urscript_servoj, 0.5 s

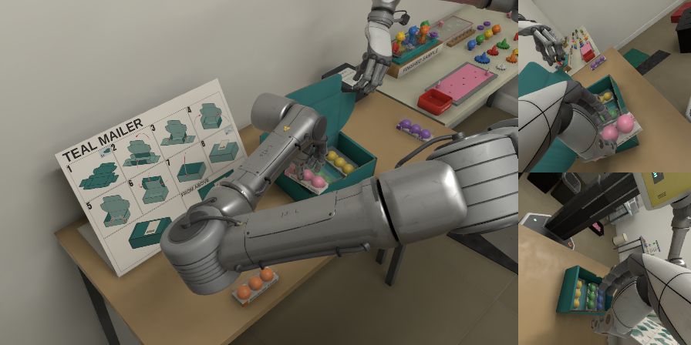R joints 67 47 -59 81 123 -85 -120, 646 -146 210, 18 38 -91, -90 43 0, 45, tips 14 20 134, 25 81 136, 7 82 135, -12 81 131. L joints 39 53 -52 123 70 -60 -11, 521 123 134, 0 1 -100, -21 98 1, 31, tips 15 -27 134, 25 -74 136, 6 -74 135, -12 -74 132. Torso joints 805. Base. Camera -121 698 916, 61 -41 -68, -56 -83 0
servoj([1.1733, 0.8274, -1.0380, 1.4079, 2.1421, -1.4873, -2.0916]) # right
rq_move(146) # right
set_thumb([0.014, 0.020, 0.134]) # right
set_index([0.025, 0.081, 0.136]) # right
set_middle([0.007, 0.082, 0.135]) # right
set_ring([-0.012, 0.081, 0.131]) # right
servoj([0.6872, 0.9287, -0.9110, 2.1544, 1.2161, -1.0463, -0.1853]) # left
rq_move(178) # left
set_thumb([0.015, -0.027, 0.134]) # left
set_index([0.025, -0.074, 0.136]) # left
set_middle([0.006, -0.074, 0.135]) # left
set_ring([-0.012, -0.074, 0.132]) # left
set_torso([0.805])
set_base([0.000, 0.000, 0.0000])

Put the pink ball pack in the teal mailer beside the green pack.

servoj([1.1726, 0.8297, -1.0374, 1.4121, 2.1431, -1.4859, -2.0905]) # right
rq_move(145) # right
set_thumb([0.014, 0.021, 0.134]) # right
set_index([0.025, 0.080, 0.136]) # right
servoj([0.8813, 0.6707, -0.9897, 1.8510, 1.3212, -1.0865, -0.3704]) # left
rq_move(214) # left
set_thumb([0.015, -0.039, 0.131]) # left
set_index([0.025, -0.067, 0.134]) # left
set_middle([0.005, -0.073, 0.134]) # left
set_ring([-0.012, -0.071, 0.131]) # left
set_base([0.000, 0.000, -0.0001])
